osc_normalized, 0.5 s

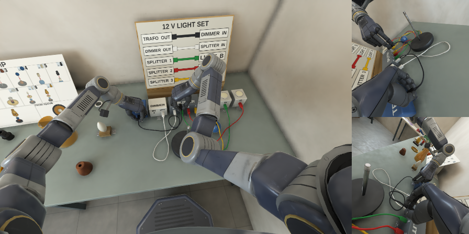R 522 -93 117, 0 0 -100, 0 100 0, 6, tips 15 35 124, 24 54 125, 7 57 126, -10 42 56, -22 42 51. L 540 111 44, -2 0 -100, 8 100 0, 5, tips 17 -36 124, 24 -55 125, 6 -58 126, -10 -43 56, -22 -42 51. Base. Camera 102 -10 689, 54 -8 -84, -14 -99 0

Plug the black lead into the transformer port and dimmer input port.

[0.000, 0.000, 0.000, 0.000, 0.000, 0.000, 1.00, 0.000, 0.000, 0.000, 0.000, 0.000, 0.000, 0.000, 0.000, 0.000, 0.000, 0.000, 0.000, 0.000, 0.000, 0.000, 0.067, 0.010, 0.006, 0.000, 0.000, 0.000, 1.00, 0.000, 0.000, 0.000, 0.000, 0.000, 0.000, 0.000, 0.000, 0.000, 0.000, 0.000, 0.000, 0.000, 0.000, 0.000, -0.002, -0.001, 0.000]
